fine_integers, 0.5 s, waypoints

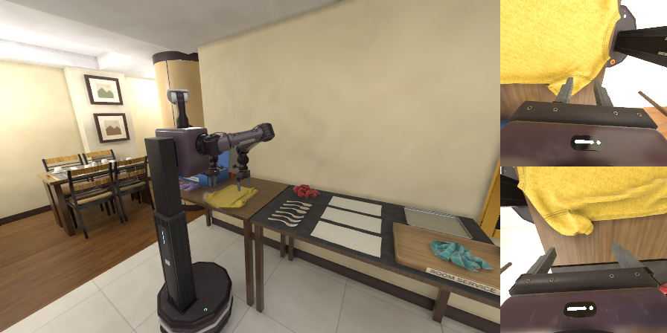R 389 -183 142, 0 0 -100, 100 1 0, 110. L 328 82 133, -14 -1 -99, -99 -1 14, 39. Base. Camera -664 -966 656, 80 55 -26, 56 -83 -3
38865,-18308,14188,-22121,-22289,72,10954,32828,8225,13264,21634,-21334,-1431,3947,0,0,0

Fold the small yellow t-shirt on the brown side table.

38870,-18296,14203,-22127,-22293,71,10954,36546,9774,16314,22369,-22057,-97,10967,-7,0,0
